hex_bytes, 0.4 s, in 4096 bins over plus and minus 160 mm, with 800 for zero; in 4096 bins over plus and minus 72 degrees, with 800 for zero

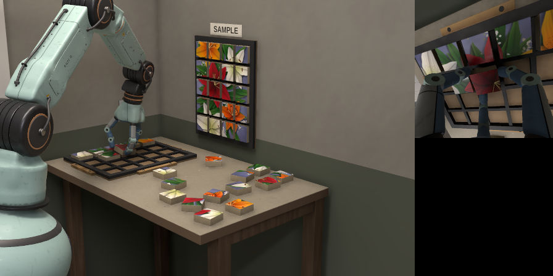R -269 507 1806, -22 97 3, 97 22 -6, 56, tips 0 -36 146, 31 17 146, -32 17 146. Base. Camera 542, 0 26 97, 100 1 0

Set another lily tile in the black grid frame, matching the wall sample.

7F8830835788802808B568007EC80781F8138077F881B807800800800
